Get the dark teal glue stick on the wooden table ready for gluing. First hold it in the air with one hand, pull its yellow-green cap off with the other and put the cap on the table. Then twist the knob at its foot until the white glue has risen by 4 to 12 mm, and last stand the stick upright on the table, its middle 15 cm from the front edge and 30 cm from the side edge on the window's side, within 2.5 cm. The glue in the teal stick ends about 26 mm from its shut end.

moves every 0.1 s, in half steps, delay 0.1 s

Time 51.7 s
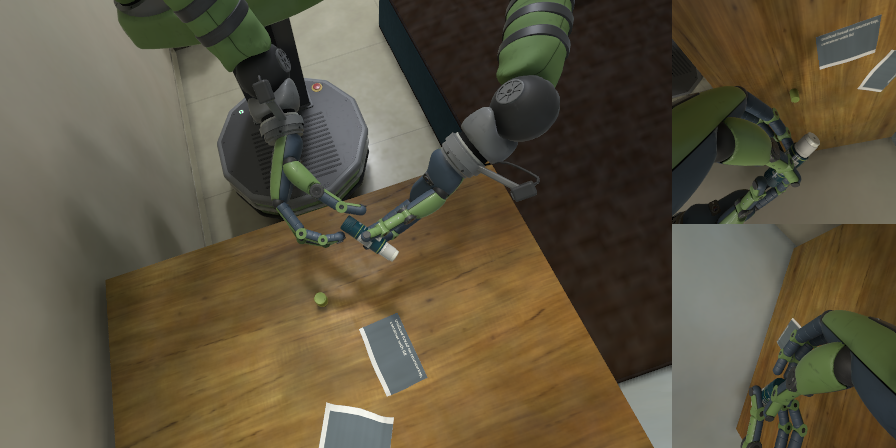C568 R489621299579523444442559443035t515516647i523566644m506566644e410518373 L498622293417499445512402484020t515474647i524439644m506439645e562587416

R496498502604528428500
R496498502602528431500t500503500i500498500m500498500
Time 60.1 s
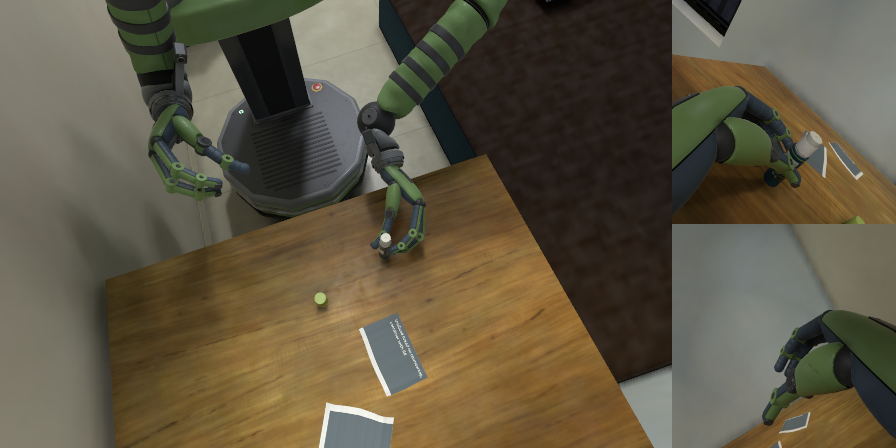C568 R447612315580524444459453422044t515511646i523570643m506570643e428524382 L505669305461535415410505543020t515474647i524440644m506439644e561604419

hold
hold
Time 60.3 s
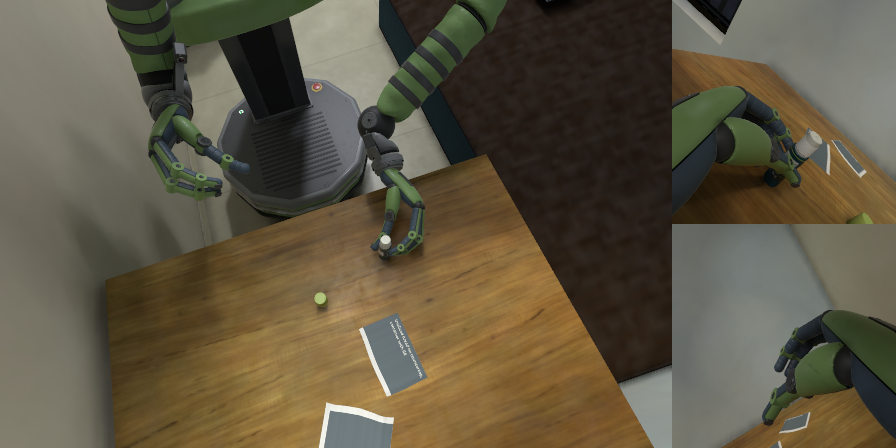C568 R447612315580524444459453422044t515511646i523570643m506570643e428524382 L505671305461535415410505543020t515474647i524440644m506439644e561605419

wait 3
R497498500
hold
hold
Lt503478499i497516494m500509496
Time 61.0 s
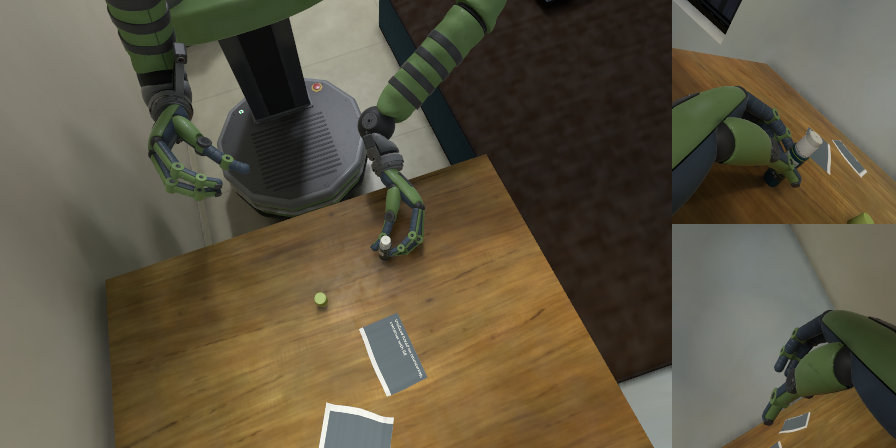C568 R447612314580524444459453422044t515511646i523570643m506570643e428524382 L505671305461535415410505543020t515474647i524440644m506439644e561605419

Lt501494500i499505499m500503499
Lt500501500i500499500m500499500
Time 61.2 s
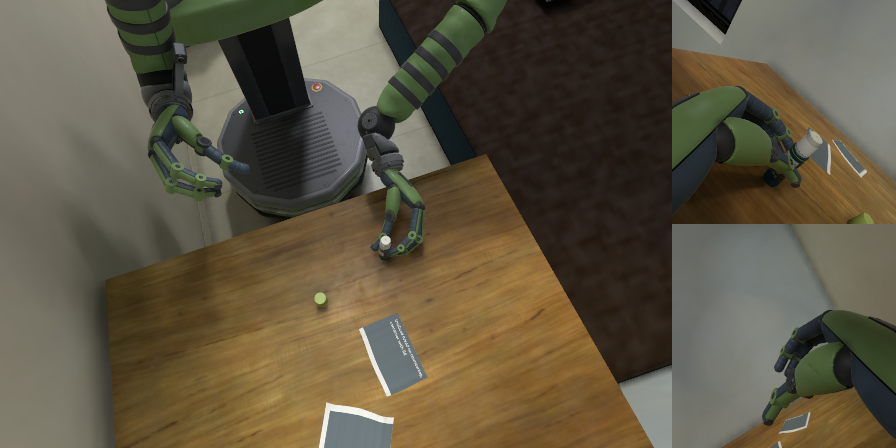C568 R447612314580524444459453422044t515511646i523570643m506570643e428524382 L505671305461535415410505543020t515474647i523439644m506439644e561605419

Lt500501500i500499500m500499500
Lt500501500i500498499m500498500
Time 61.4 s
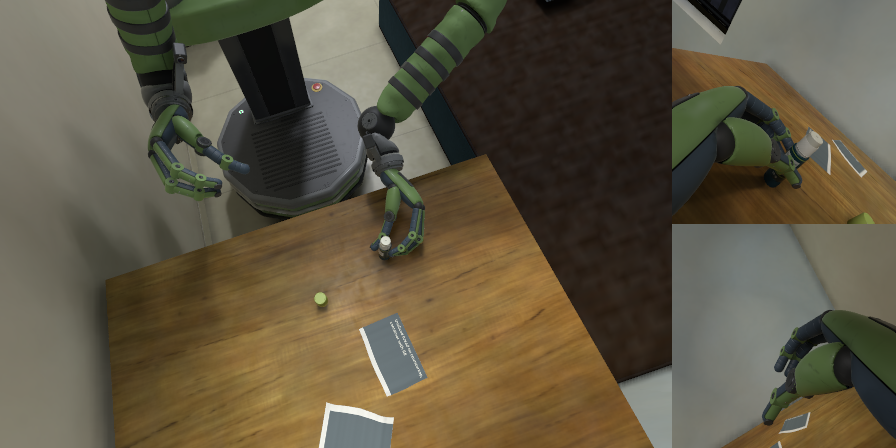C568 R447612314580524444459453422044t515511646i523570643m506570643e428524382 L505671305461535415410505543024t515476647i523438645m506438645e561605419

Lt500501500i500498499m500498499
Lt500507500i500495499m500494499
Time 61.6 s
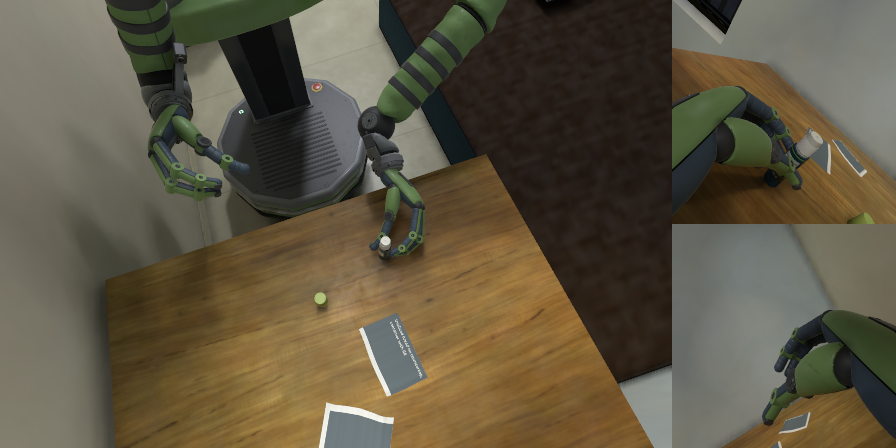C568 R447612314580524444459453422044t515511646i523570643m506570643e428524382 L505671305461535415410505543026t515477647i523436644m506436645e561605419

Lt499508500m500496500
Lt500505500i500499500m500499500
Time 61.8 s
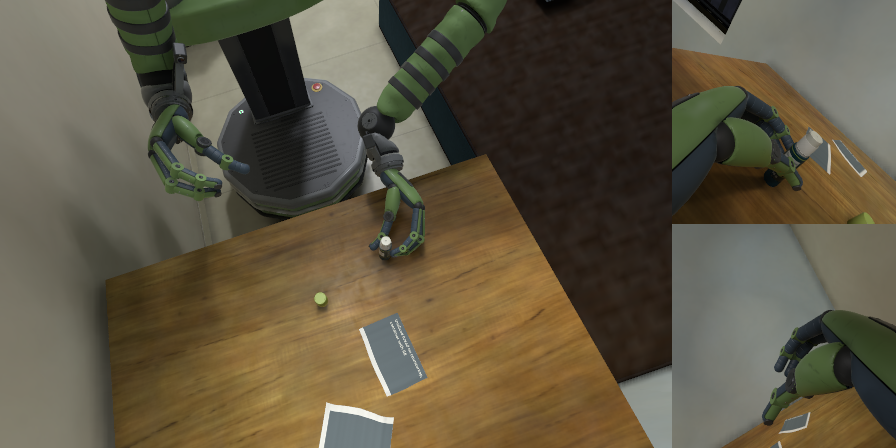C568 R447612314580524444459453422044t515511646i523570643m506570643e428524382 L505671305461535415410505543029t515479647i523435644m506434644e561605419

hold
L500496507t500505499i500497500m500497499
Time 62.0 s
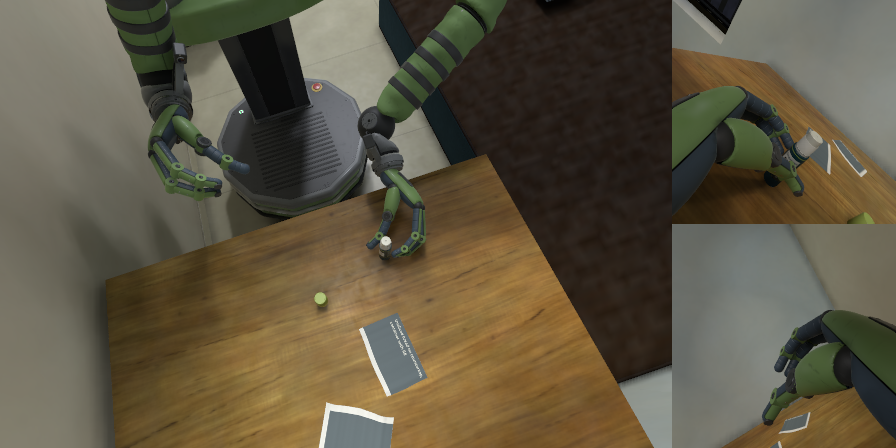C568 R447612314580524444459453422044t515511646i523570643m506570643e428524382 L505671305461535415410505543036t515484647i523433644m506433644e561605419

L511488528501500498500t500508499i500493500m500493500
L523472552505500496500m500494500
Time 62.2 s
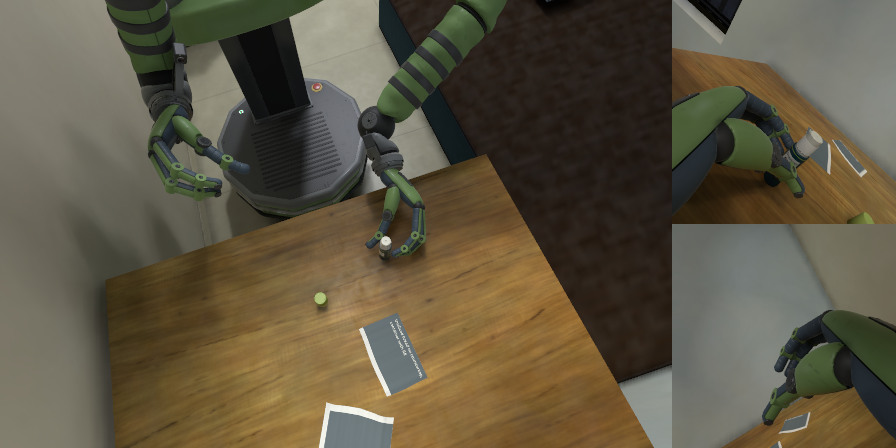C568 R447612314580524444459453422044t515511646i523570643m506570643e428524382 L505670306461535415410505543044t515488646i523430644m506429644e562605420

L536446572515500494500
L537424578525500494500
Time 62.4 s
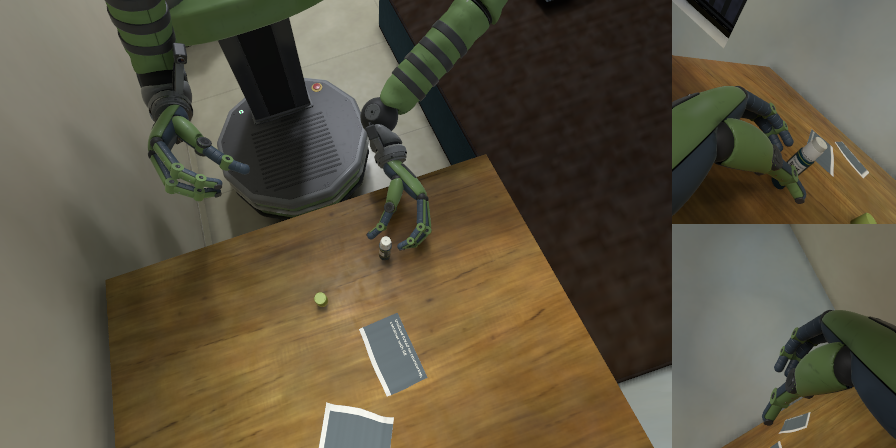C568 R447612314580524444459453422044t515511646i523570643m506570643e428524382 L508667312462539416410505543050t515492646i523426644m506427644e565599424

L533410570534500491500
L526410559536500489500
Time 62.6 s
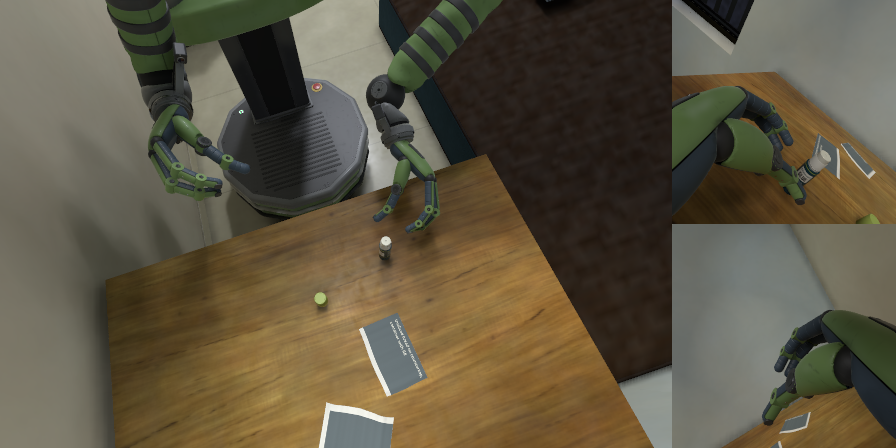C568 R447612315580524444459453422044t515511646i523570643m506570643e428524382 L512660319463547420410503543050t515492646i523426644m506426644e569587427

L518420546533502490500
L512438534525500494500e498390519
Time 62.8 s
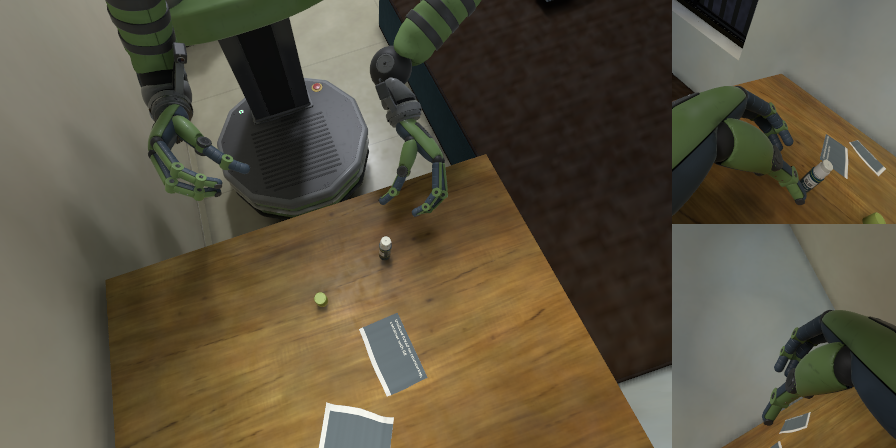C568 R447612314580524444459453422044t515511646i523570643m506570643e428524382 L514653323465556425410502544050t515492646i523426644m506426644e570572429

L507464520515500496500e498440513
Le496476502
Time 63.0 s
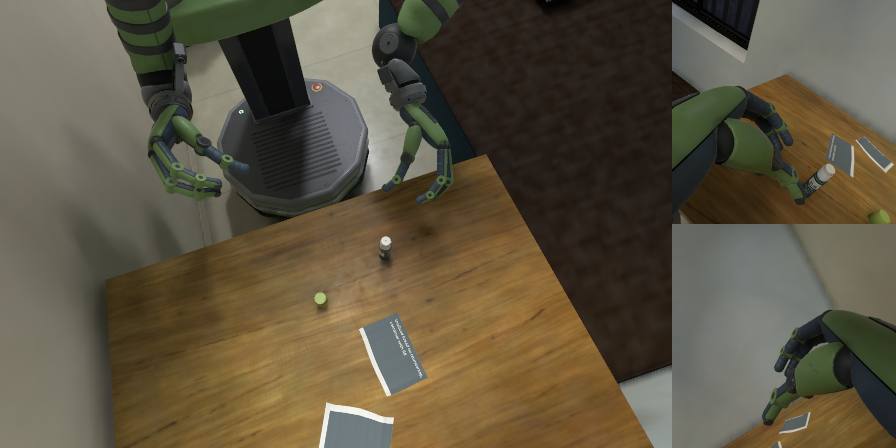C568 R447612314580524444459453422044t515511646i523570643m506570643e428524382 L515650326465561429410500544050t515492646i523426644m506426644e569565430

R497498500
hold
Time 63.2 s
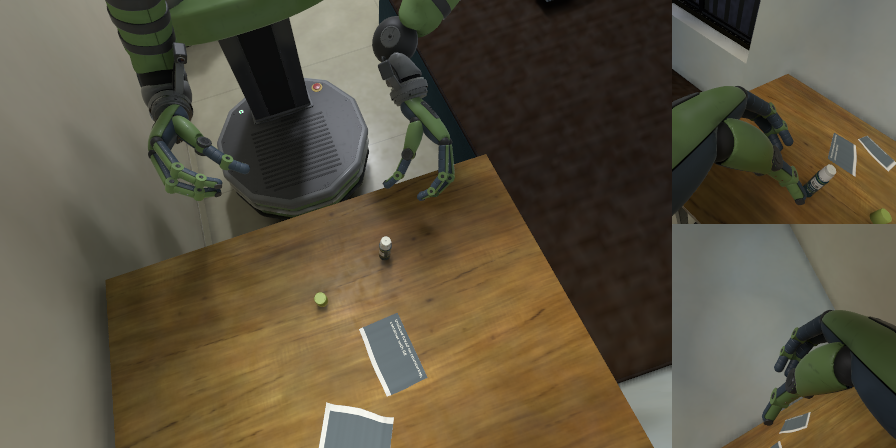C568 R447612314580524444459453422044t515511646i523570643m506570643e428524382 L515649326466562429410500544050t515492646i523426644m506426644e569564430

hold
hold
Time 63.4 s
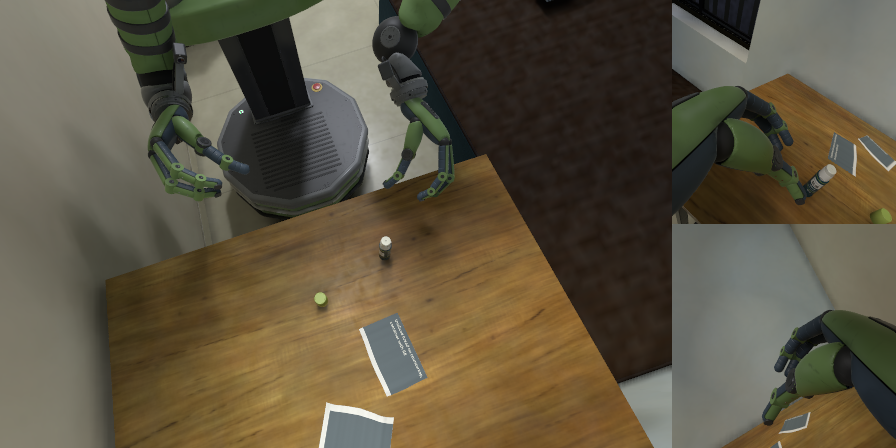C568 R447612314580524444459453422044t515511646i523570643m506570643e428524382 L515649326466562429410500544050t515492646i523426644m506426644e569564430

hold
hold
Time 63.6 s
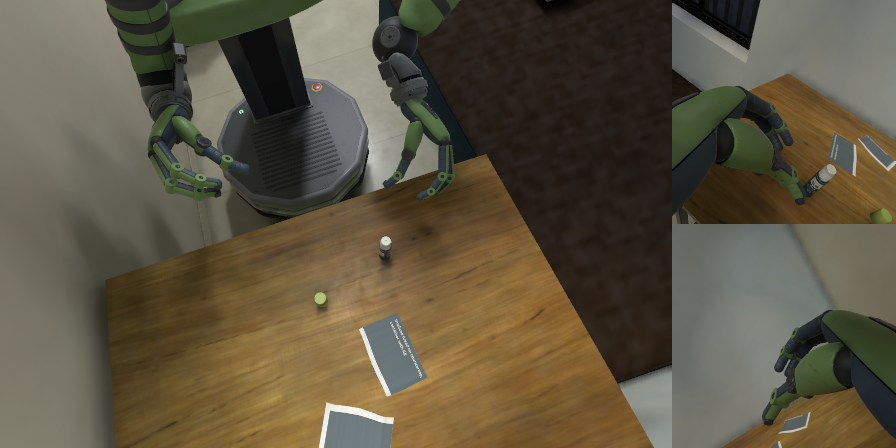C568 R447612314580524444459453422044t515511646i523570643m506570643e428524382 L515649326466562429410500544050t515492646i523426644m506426644e569564430

hold
hold
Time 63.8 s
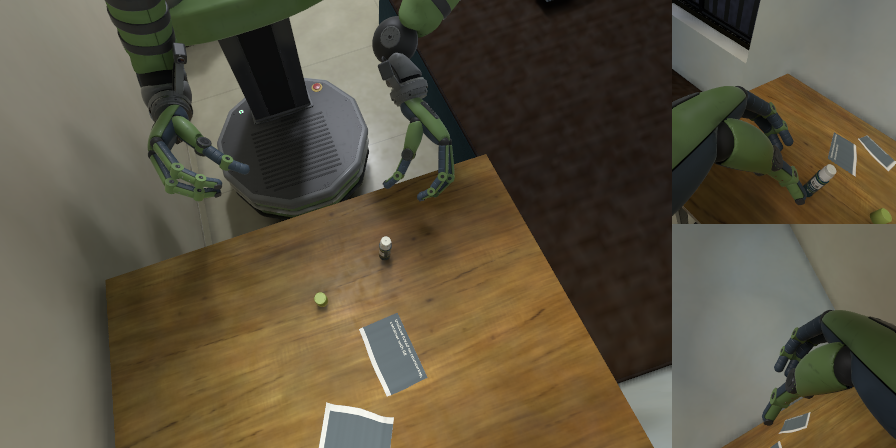C568 R447612314580524444459453422044t515511646i523570643m506570643e428524382 L515649326466562429410500544050t515492646i523426644m506426644e569564430

hold
hold
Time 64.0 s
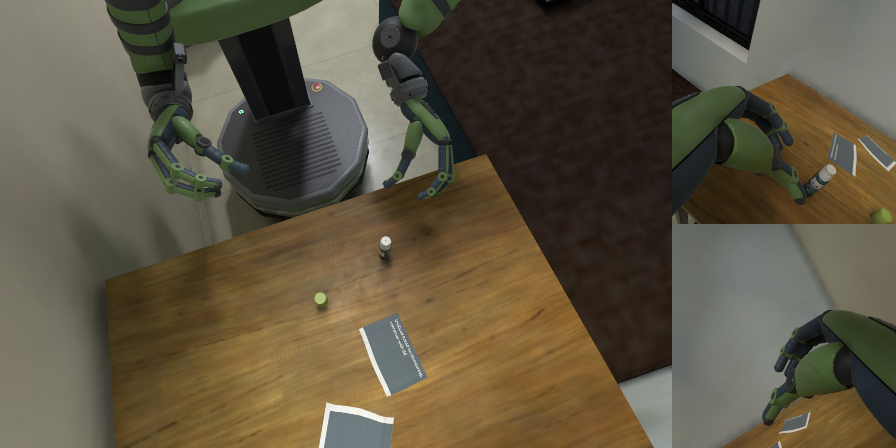C568 R447612314580524444459453422044t515511646i523570643m506570643e428524382 L515649326466562429410500544050t515492646i523426644m506426644e569564430

done
